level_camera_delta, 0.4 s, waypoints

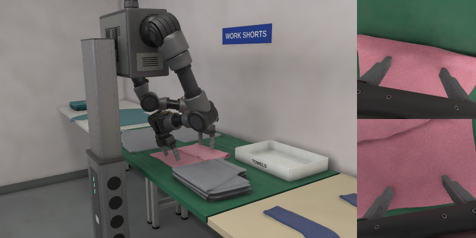R -49 536 1599, 30 94 17, 56 -3 -83, 97. L 136 529 1741, 0 100 0, 50 0 -87, 96. Base. Camera 566, -1 21 98, 100 3 0

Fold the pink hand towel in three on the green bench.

R503488487493481502493 L470486534499513500491 B500500500
